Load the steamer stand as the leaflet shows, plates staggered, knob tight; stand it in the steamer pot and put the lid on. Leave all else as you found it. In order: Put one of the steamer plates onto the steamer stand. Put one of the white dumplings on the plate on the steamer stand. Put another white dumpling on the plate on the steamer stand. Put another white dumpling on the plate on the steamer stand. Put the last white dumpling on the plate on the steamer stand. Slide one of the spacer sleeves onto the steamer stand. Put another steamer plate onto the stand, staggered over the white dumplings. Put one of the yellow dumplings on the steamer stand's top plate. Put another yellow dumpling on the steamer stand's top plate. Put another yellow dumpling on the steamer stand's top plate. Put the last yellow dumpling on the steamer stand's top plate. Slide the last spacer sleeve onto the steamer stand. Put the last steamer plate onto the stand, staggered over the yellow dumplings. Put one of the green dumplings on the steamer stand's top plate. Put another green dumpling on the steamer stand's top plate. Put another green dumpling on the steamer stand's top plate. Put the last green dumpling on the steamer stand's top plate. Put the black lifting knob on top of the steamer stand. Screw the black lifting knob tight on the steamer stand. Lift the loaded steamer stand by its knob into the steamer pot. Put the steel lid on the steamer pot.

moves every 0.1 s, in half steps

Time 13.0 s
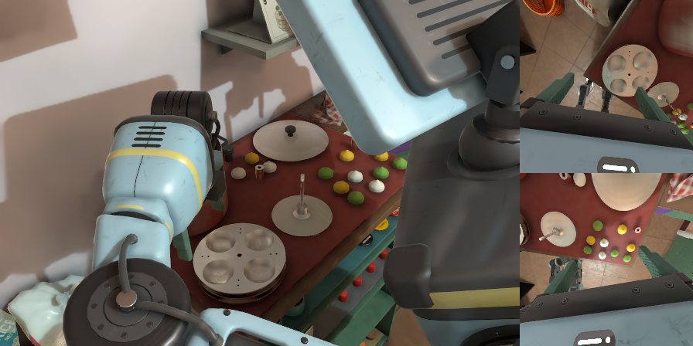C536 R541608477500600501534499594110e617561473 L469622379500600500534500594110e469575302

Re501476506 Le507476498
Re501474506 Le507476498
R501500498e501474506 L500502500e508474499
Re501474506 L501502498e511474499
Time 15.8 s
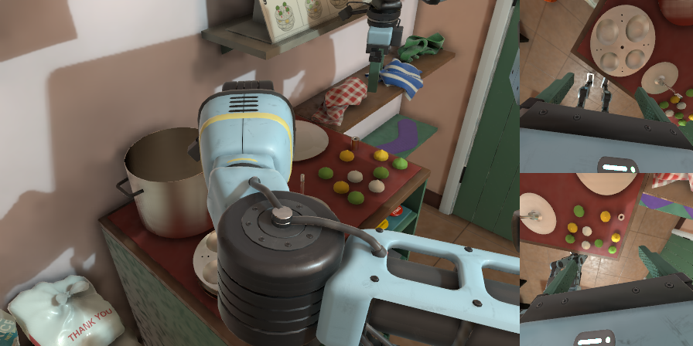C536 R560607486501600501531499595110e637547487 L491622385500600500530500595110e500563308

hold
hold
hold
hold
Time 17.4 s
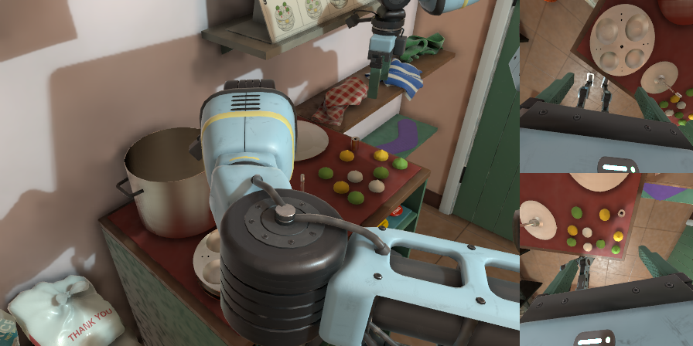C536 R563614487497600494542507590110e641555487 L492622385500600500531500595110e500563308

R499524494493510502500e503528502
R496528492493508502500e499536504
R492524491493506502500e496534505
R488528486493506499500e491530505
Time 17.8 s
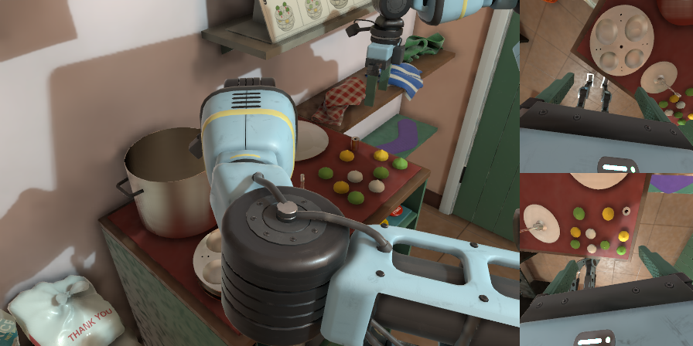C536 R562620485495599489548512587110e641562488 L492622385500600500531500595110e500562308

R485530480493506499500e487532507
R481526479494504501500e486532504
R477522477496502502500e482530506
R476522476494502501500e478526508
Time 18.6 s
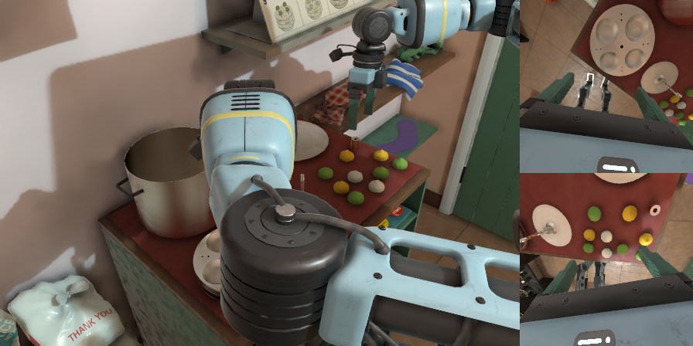C536 R551629475495598483549517585110e631573490 L492622385500600500531500595110e500563308

R470508476503498500500e463504504
R473508479504496498500e466500504
R474502482506496499500e468496502
R475500483507496498500e468492502
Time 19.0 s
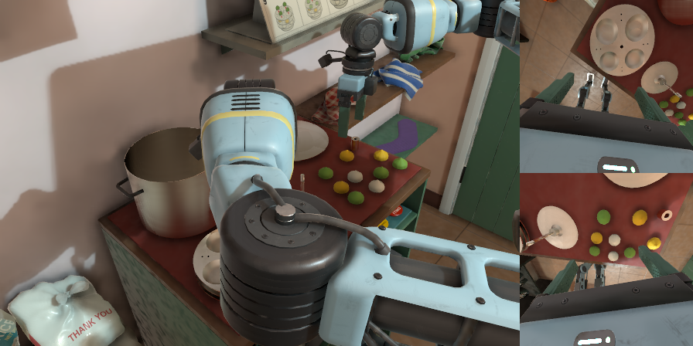C536 R545630471497599486547514587110e623573491 L492622385500600500531500595110e500563308

R477500487507496498500e466490501
R479498491507498498500e469488501
R482496493507498498500e472486500
R484496495508498499500e473486499
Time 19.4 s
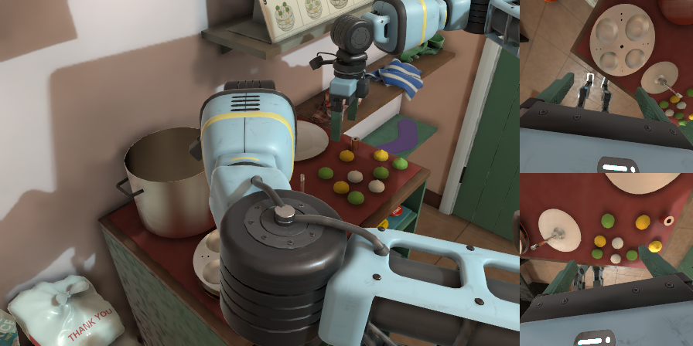C536 R541630469499600491546508589110e616571491 L492622385500600500531500595110e500563308

R487494497508498499500e480484499
R488494498508498499500e483482499
R490496500507498498500e483486499
R490492503506498499500e488488498
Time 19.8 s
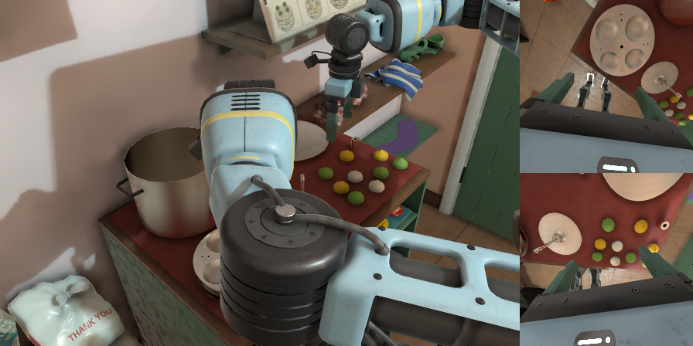C536 R538629468500600497545503589110e612567491 L492622385500600500531500595110e500563308

R493496502506500499500e488490498
Re493490499
R499498502503500500500
R499496502
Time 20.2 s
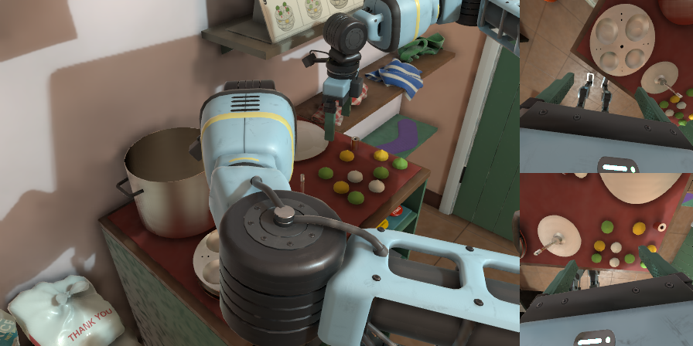C536 R537628469500600500545500590110e610566491 L492622385500600500531500595110e500563308

hold
hold
hold
R500500500500500500460 L500500500500500500460
R500500500500500500460 L500500500500500500460
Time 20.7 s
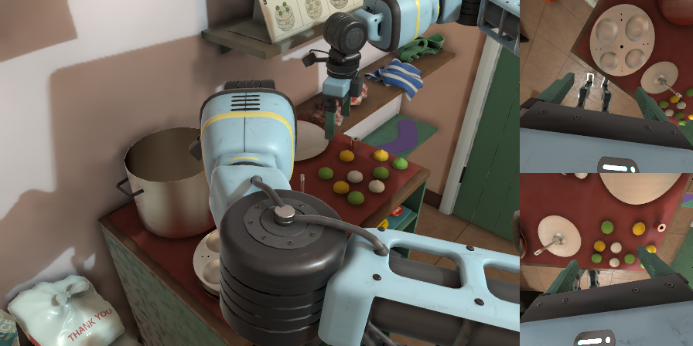C536 R537628469500600500545500590098e610566491 L492622385500600500531500595102e500563308

R500500500500500500460 L500500500500500500460
R500500500500500500460 L500500500500500500460
R500500500500500500472 L500500500500500500460
L500500500500500500460
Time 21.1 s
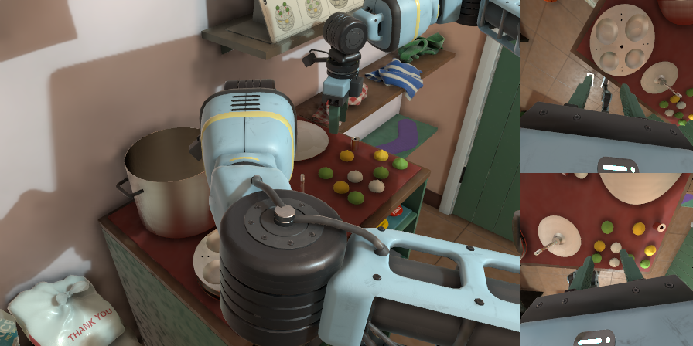C536 R537628469500600500545500590048e610566491 L492622385500600500531500595051e500563308

L500500500500500500465
hold
hold
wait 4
L504504501502496497500
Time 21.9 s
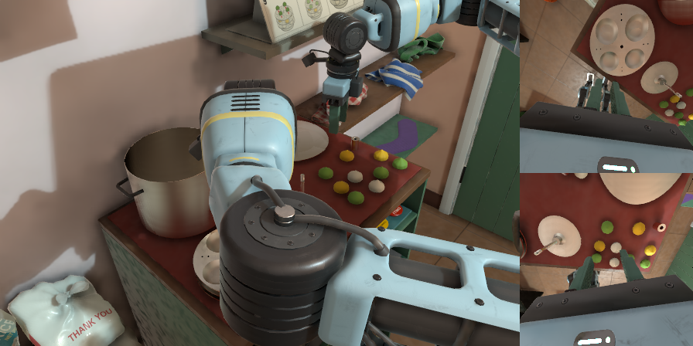C536 R537628469500600500545500590048e610566491 L492622385500600500531500595016e500563308

L512510502506488489500
L520516503512480482500
L528522507516470474500e494526475
L535524507517460465500e495530468
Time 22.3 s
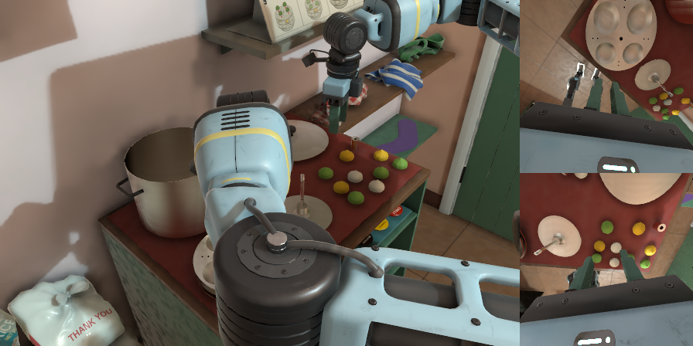C536 R537628469500600500545500590048e610565491 L496625386512599509515489598016e499567304

L539522508519452457500e494540459
L541520510518442448500e494552449
L540512511517434440500e498558445
L533502511515428433500e501560437
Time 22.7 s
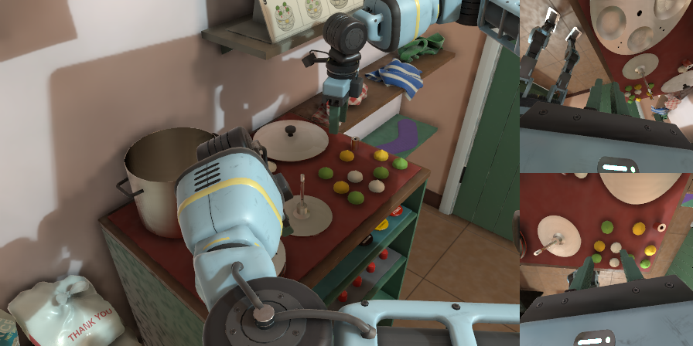C536 R537628469500600500545500590048e610565491 L505629388539586533467479592016e498577294

L524494509510422426500e508560432
L510492503505420420500e513562429
R500500500 L494484498504418414500e520558424
L480488489500420410500
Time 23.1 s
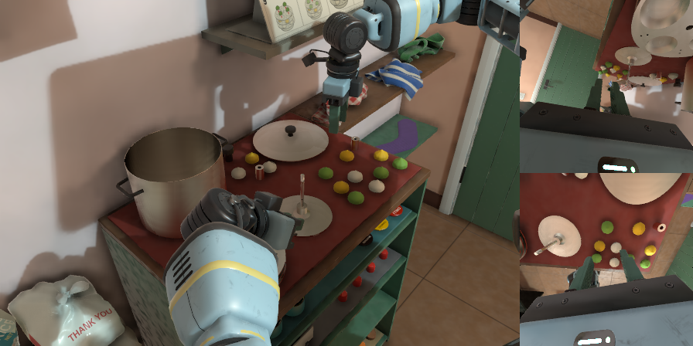C536 R537628469500600500545500590048e610565491 L507627389551555566417512554016e500590279

L465490483497424408500
L454494474497426408500
L445502466496430412500
L443508460496438415500
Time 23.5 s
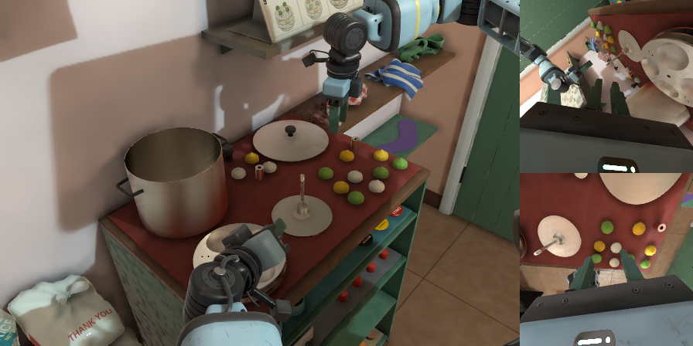C536 R537628469500600500545500590048e610565491 L497626384534526590429570506016e507599263

L444512455497444421500
L448518453498452429500
L454520455499458440500
L463520460500466452500
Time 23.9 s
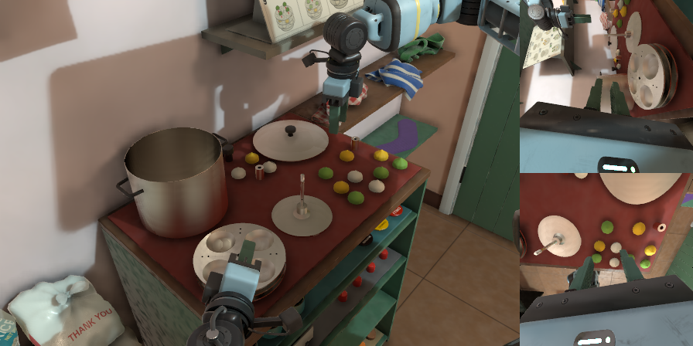C536 R537628469500600500545500590048e610565491 L486629374509516598478597487016e514603252

L472516468500474464500e523514475
L481512479500482474500
L490506490500490487500
L495502496
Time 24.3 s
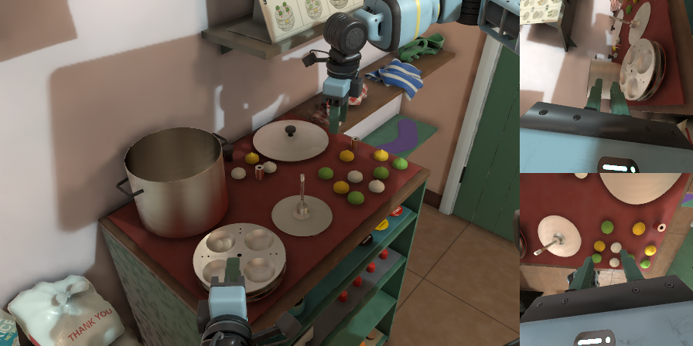C536 R537628469500600500545500590048e610565491 L481632368498515599500599485016e517605248

L500500500500500500500
hold
hold
L501514498497500500500
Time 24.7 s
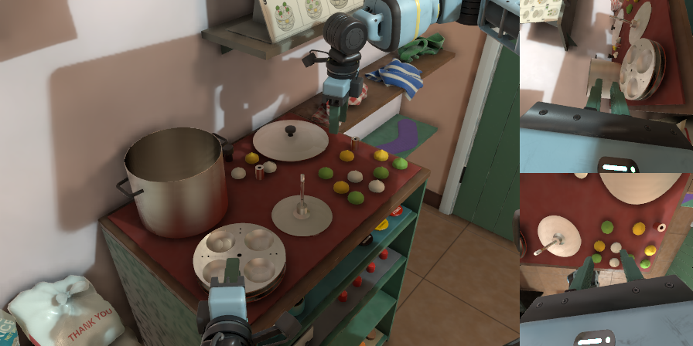C536 R537628469500600500545500590048e610565491 L481632368498515599500599485016e517605248

L501532496494500501500
L499560492488500498500
L499582492483502499500
L499584502480502499500
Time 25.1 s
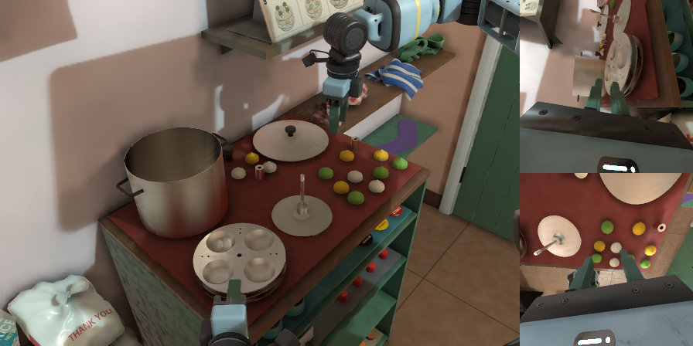C536 R537628469500600500545500590048e610565491 L481646367499525597500597475016e517607249

L500572516482500501500
L501546524487500500500
L500524526493500499500
L499508514
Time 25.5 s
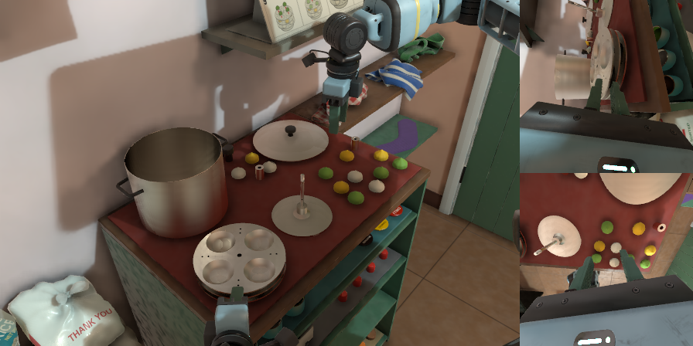C536 R537628469500600500545500590048e610565491 L481655372499532595501595468016e514608256

L499502504
hold
hold
L499500507
L499500514
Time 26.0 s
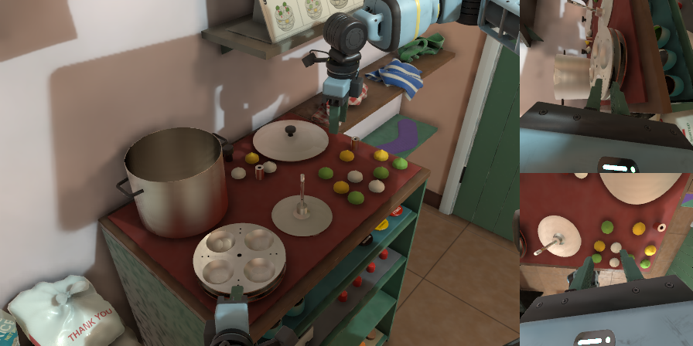C536 R537628469500600500545500590048e610565491 L481655373499532595501595468016e514608257

L499500520
L500500526
L499500530
L499500530
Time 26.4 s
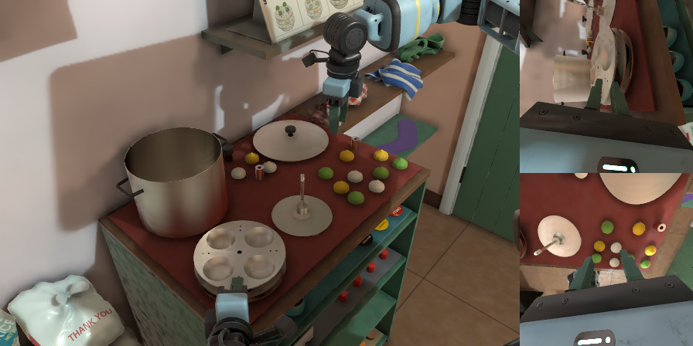C536 R537628469500600500545500590048e610565491 L481655378499532595501595468016e512608261

L498500524
L499500517
L499504507
L501508498
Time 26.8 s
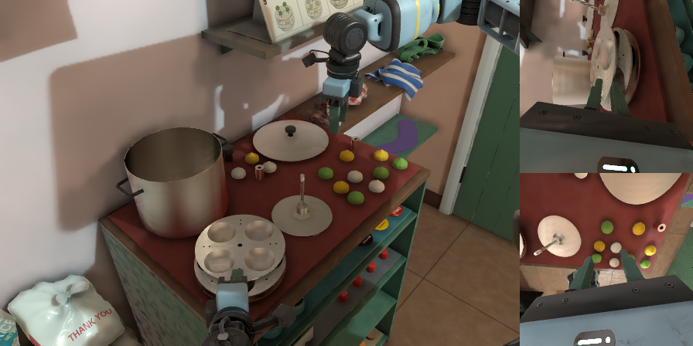C536 R537628469500600500545500590048e610565491 L481655382499532595501595468016e511609265

hold
L500502500
L500502510
L499504517
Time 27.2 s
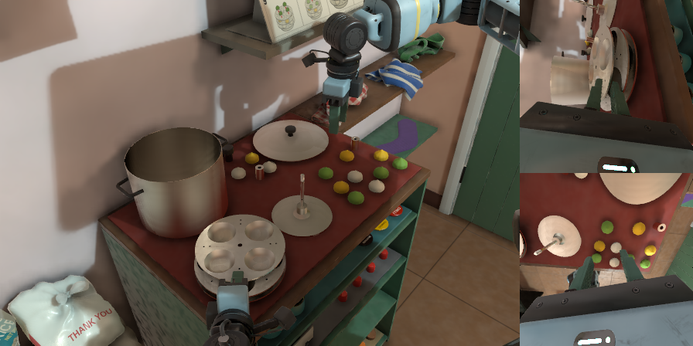C536 R537628469500600500545500590048e610565491 L481656382499532595501595468016e512609265

L499506520
L499508520
L502506517
L500504513503500500500
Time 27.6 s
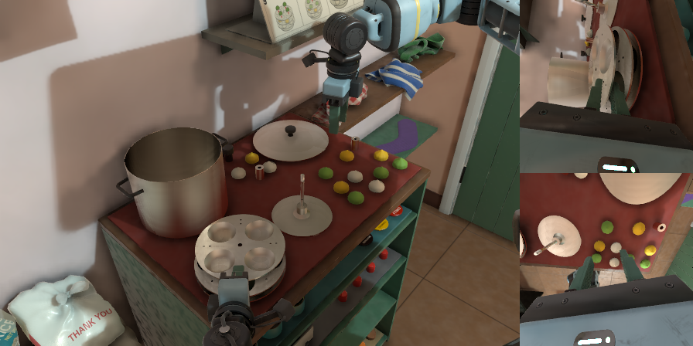C536 R537628469500600500545500590048e610565491 L481657386499532595501595468016e511611269

L499496507513500500500
L500490503523500500500
L501486498527500501500
L501484498526500500500
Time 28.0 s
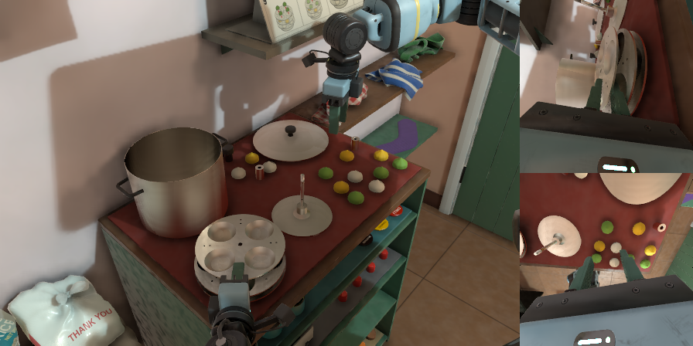C536 R537628469500600500545500590048e610565491 L481656387499519598500598481016e517620270

L498490499516498500500
hold
hold
L500502500500500500484
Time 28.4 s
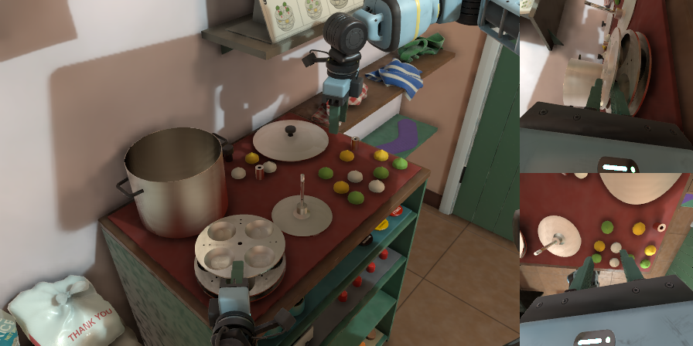C536 R537628469500600500545500590048e610565491 L481654387498512599500599488016e520623270

hold
hold
L501502498
L501502498
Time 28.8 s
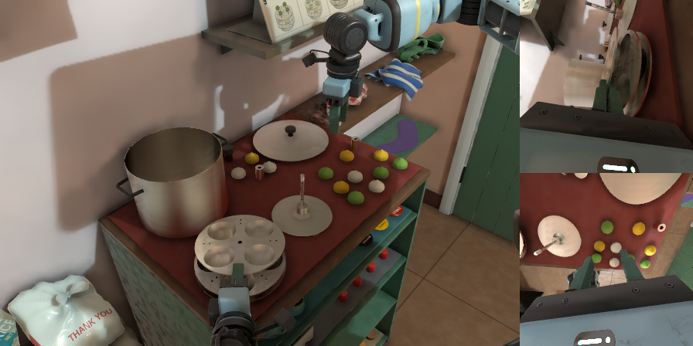C536 R537628469500600500545500590048e610565491 L481654387498511599500599489003e521624270

L500490500
L502476501497498500500
L510452510502488501500
L523436523504478501500
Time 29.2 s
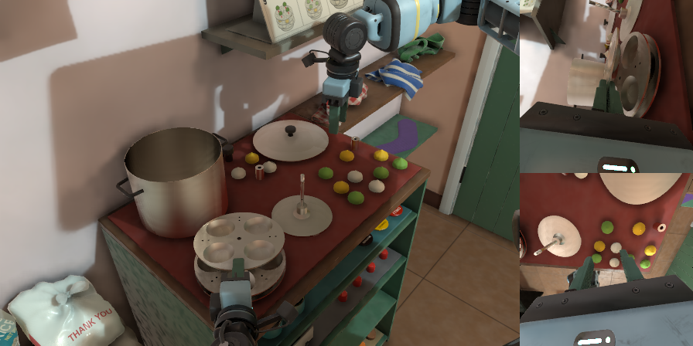C536 R537628469500600500545500590048e610565491 L482649388494512599501599488003e520622268

L543434536506474502500
L557438548506474502500
L566448555506476502500
L569454558506476502500
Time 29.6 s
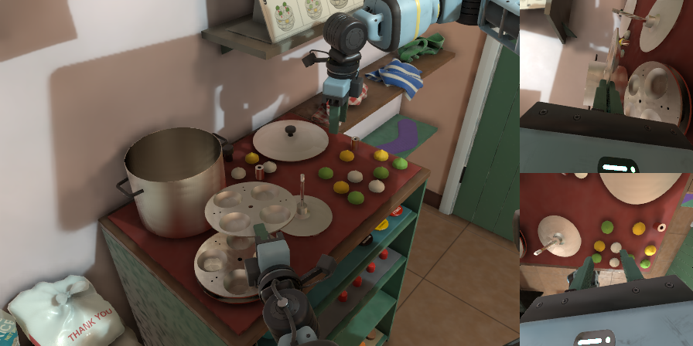C536 R537628469500600500545500590048e610565491 L493636397475509596501600491003e521623269

L572462557506476502500
L573468556506476502500
L575476557504476501500
L576482558504476501500
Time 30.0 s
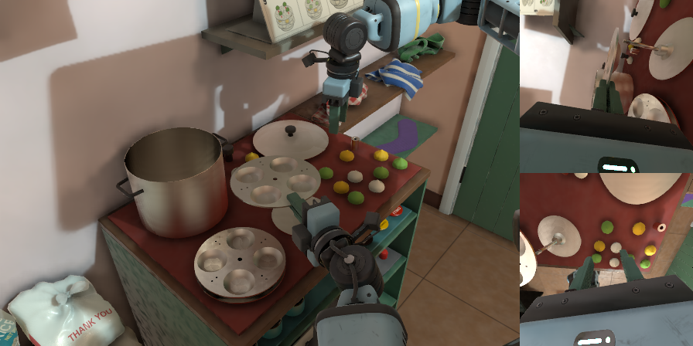C536 R537628469500600500545500590048e610565491 L509629410457505590502600495003e529634283

L576490558505474504500
L573500556505472504500
L560510543506472502500
L542520528506474502500
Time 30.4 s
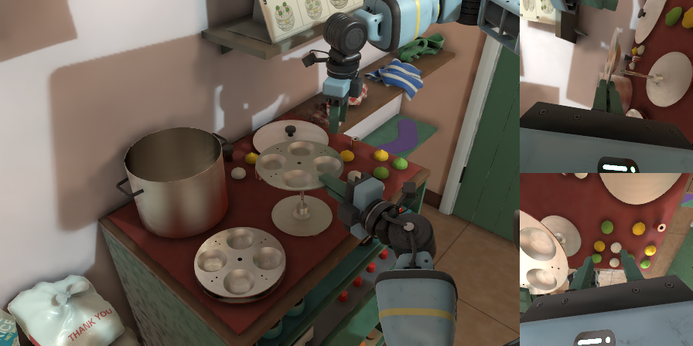C536 R537628469500600500545500590048e610565491 L524629421439502579501600498003e548644302

L523524513503484502500e543512529
L508522503502494501500
L500514500
L500504500
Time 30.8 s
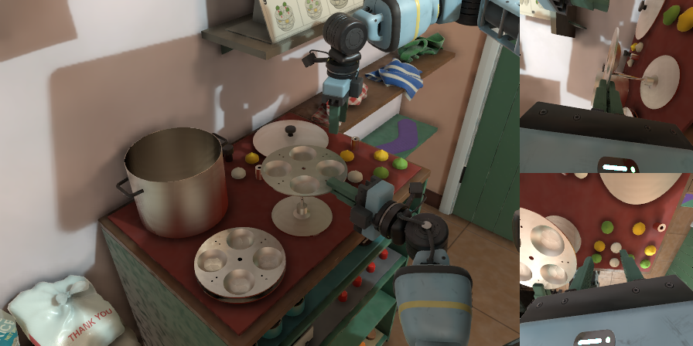C536 R537628469500600500545500590048e610565491 L526634423433500574500600500003e555646306

hold
hold
L496504499
L494510498
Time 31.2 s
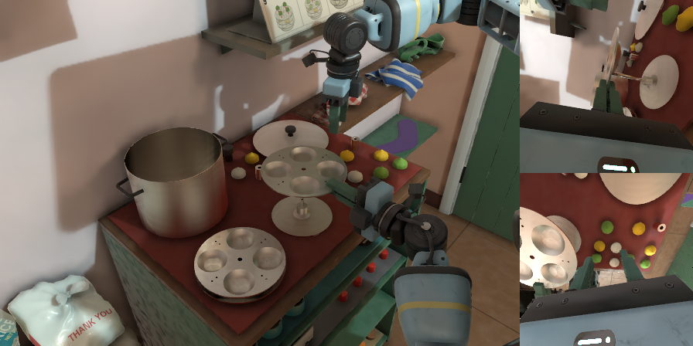C536 R537628469500600500545500590048e610565491 L526635423433500574500600500003e555646306

L497514498
L498516499
L500516500
L500514500
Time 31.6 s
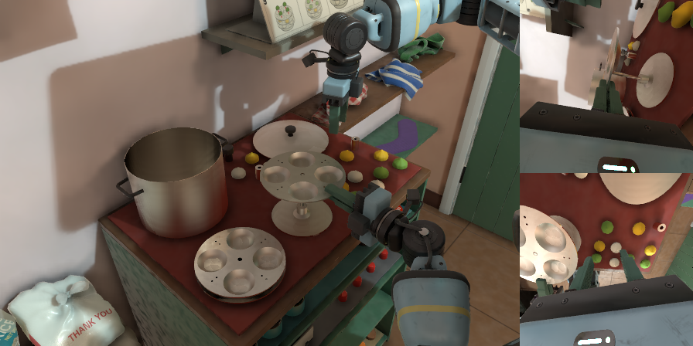C536 R537628469500600500545500590048e610565491 L526638423433500574500600500003e555646305

L500514500
L500512500
hold
hold
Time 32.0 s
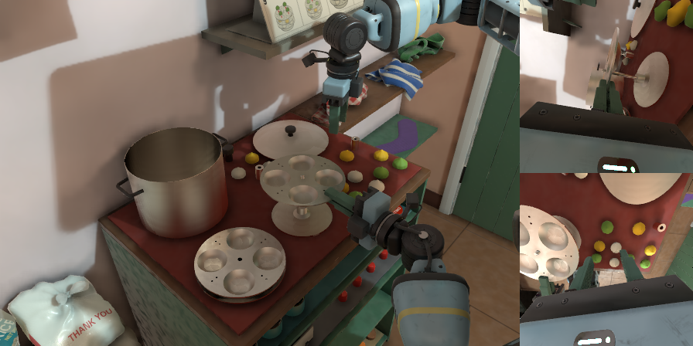C536 R537628469500600500545500590048e610565491 L526640423433500574500600500003e555646305

hold
L500506500
L500516500
L501528498
L501540498
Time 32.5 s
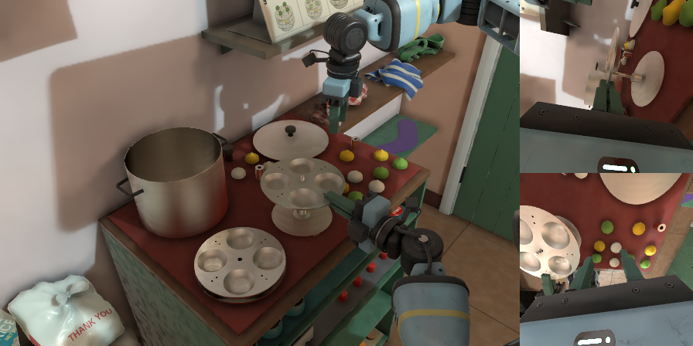C536 R537628469500600500545500590048e610565491 L526643423433500574500600500003e556647305

L500548500
L502550501
L502548501e501498506
L500544500
